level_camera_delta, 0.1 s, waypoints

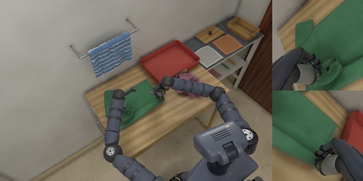R 60 1231 804, 16 96 -24, -52 28 80, 0, tips 16 49 121, 22 58 126, 4 55 125, -12 51 122, -28 53 109. L -174 1217 709, 22 92 -33, 50 -40 -77, 0, tips 20 -50 120, 23 -61 126, 4 -48 122, -12 -50 122, -28 -52 109. Base. Camera 2099, -7 81 58, 100 8 0

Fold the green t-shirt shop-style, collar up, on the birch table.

R494506509488500492500t506530481i497475488m501490495r500500500l500501500 L495513507498500499500t502471481i496528487m500504498r500500500l500499500 B500500500
